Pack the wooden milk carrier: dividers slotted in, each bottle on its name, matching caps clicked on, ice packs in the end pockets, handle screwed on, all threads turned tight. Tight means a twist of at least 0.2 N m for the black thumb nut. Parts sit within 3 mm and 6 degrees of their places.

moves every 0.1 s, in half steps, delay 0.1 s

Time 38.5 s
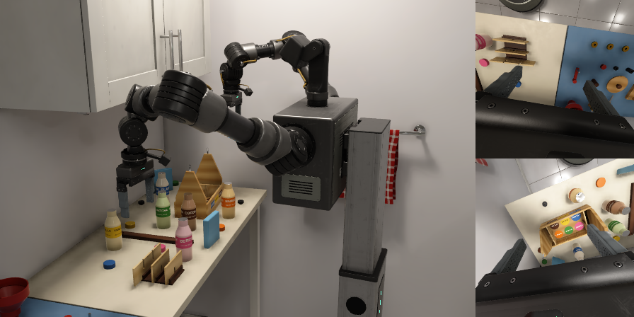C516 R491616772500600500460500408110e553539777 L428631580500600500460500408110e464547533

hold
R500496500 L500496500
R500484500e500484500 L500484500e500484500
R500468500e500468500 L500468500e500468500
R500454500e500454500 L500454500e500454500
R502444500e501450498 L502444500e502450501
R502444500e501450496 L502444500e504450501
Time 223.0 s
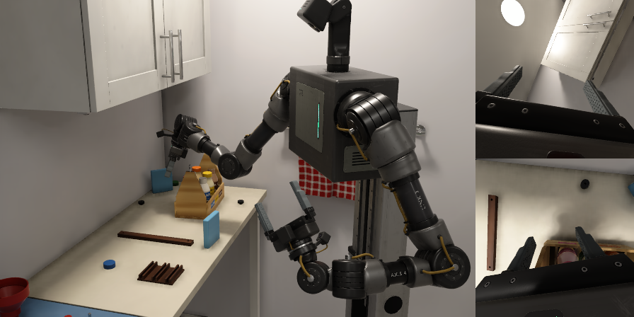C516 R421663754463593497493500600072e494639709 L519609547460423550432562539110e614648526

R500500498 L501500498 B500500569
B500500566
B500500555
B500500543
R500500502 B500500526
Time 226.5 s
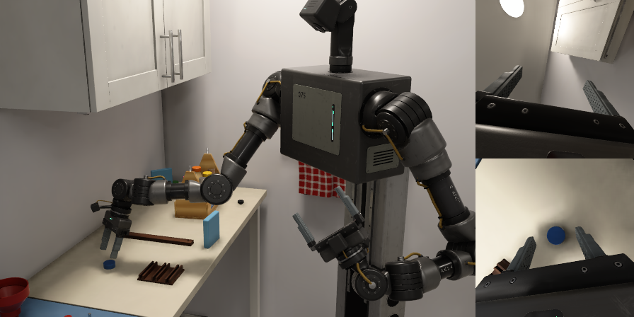C516 R388694642470593478441500580072e479640643 L540609534449423539424562521110e639648540

hold
R502514500
R501526498
R500536498e500500502
R498534499
R500532502
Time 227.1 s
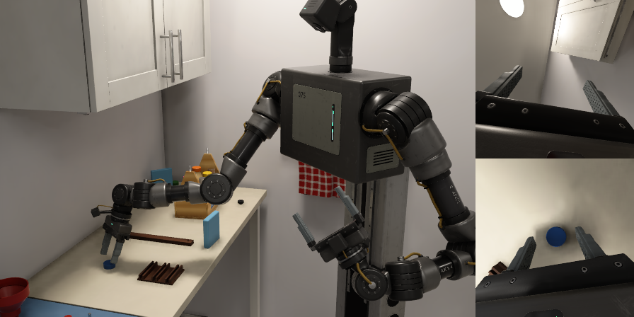C516 R387699642470593478441500581072e479640643 L540609534449423539424562521110e639648540

R502526500500500500460
R502520500500500500460
R500512500500500500460
R500506500500500500460
R499500502500500500460
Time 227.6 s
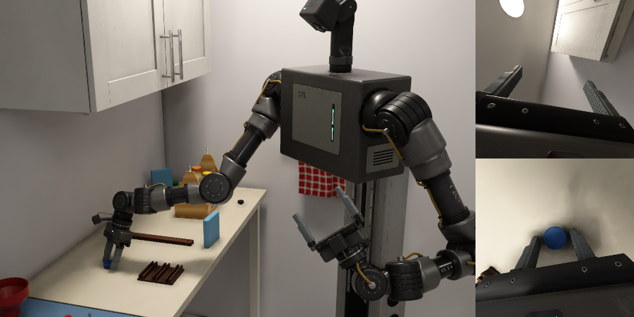C516 R388705642470593478441500580053e479639644 L540609534449423539424562521110e639648540

R500500500500500500461
hold
R500500500
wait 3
R500490500
R500476500
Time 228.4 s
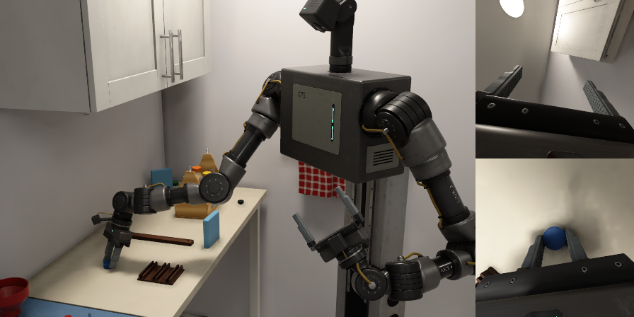C516 R388705642470593478441500581039e478639644 L540609534449423539424562521110e639648540

R498444499500504500500
R493416496500508500500
R488392493500514500500
R486386493500516498500
R486384493500518498500
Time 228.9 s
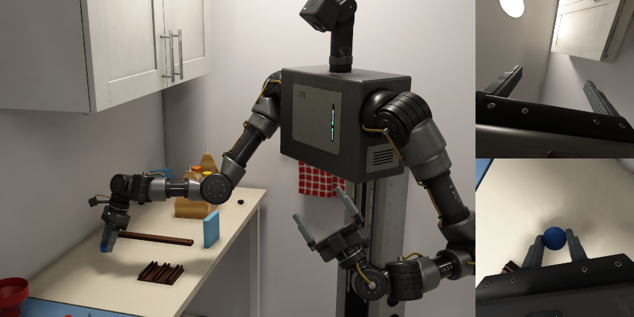C516 R386686641468593480446500584039e478639644 L540609534449423539424562521110e639648540

R486390493500516500500
R488406494500514500500
R491422496500510498500
R493448497500506498500
R495466497
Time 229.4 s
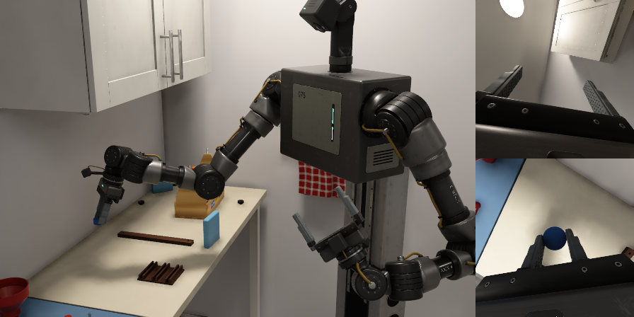C516 R383663640467593484457500590039e471636653 L540609534449423539424562521110e639648540

R500484498500502500500
hold
hold
R500500500
hold
B500500497
